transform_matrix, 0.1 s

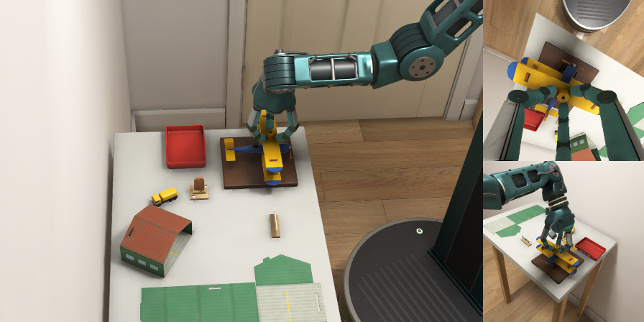R 469 -214 103, 1 0 -100, 43 90 1, 28, tips 0 -22 152, 19 11 153, -19 11 153. Base. Camera 1143 824 1362, -34 -58 -74, -88 47 4
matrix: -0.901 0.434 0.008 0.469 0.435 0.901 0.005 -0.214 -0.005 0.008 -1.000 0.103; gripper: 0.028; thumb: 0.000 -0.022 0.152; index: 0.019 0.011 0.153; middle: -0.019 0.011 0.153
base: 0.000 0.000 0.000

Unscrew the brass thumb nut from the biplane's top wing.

matrix: -0.553 0.833 0.001 0.469 0.833 0.553 0.002 -0.215 0.001 0.002 -1.000 0.103; gripper: 0.019; thumb: 0.000 -0.016 0.152; index: 0.015 0.009 0.153; middle: -0.015 0.009 0.153
